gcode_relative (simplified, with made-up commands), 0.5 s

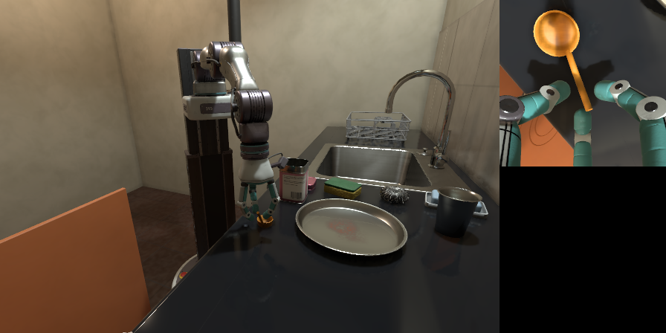R 578 -15 59, 7 0 -100, 99 -14 7, 23, tips 0 -19 123, 16 9 123, -16 9 123. Camera 1025 -186 328, -89 31 -32, 34 94 -3

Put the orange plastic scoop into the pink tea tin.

G91 G1 X0.0 Y0.0 Z0.0 A0.0 B0.0 C0.0 S9.8
M100 (thumb) 0.0 8.1 0.2
M100 (index) -7.9 -5.0 0.1
M100 (middle) 6.2 -4.0 0.0
